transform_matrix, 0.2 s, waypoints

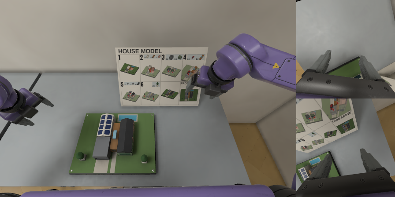R 424 -200 1043, 29 4 -96, -25 -96 -11, 80. L 384 402 983, 26 13 -96, 80 -58 14, 80. Base. Head -1 55. Camera 122 -2 1435, 57 -1 -82, -3 -100 0
right matrix: 0.926 -0.248 0.285 0.424 -0.270 -0.962 0.041 -0.200 0.264 -0.115 -0.958 1.043; gripper: 0.080
left matrix: 0.537 0.802 0.263 0.384 0.804 -0.581 0.128 0.402 0.255 0.143 -0.956 0.983; gripper: 0.080
base: 0.000 0.000 0.000
head: -0.025 0.959

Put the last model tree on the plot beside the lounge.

done
